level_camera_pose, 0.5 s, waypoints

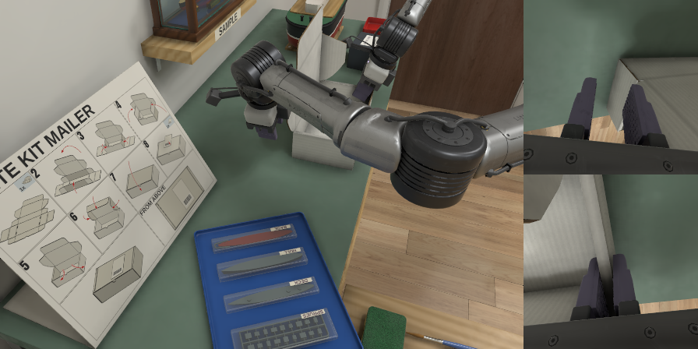R 265 593 999, -33 94 12, 33 -1 94, 9. L 19 511 729, 13 92 36, 30 -39 87, 30. Base. Camera 1451, 0 66 75, 100 0 0
R566648500467594512533499594009 L505628432513592536530461587030 B500500500

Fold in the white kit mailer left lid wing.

R566648500468594512533499594007 L525628434508592538530462587030
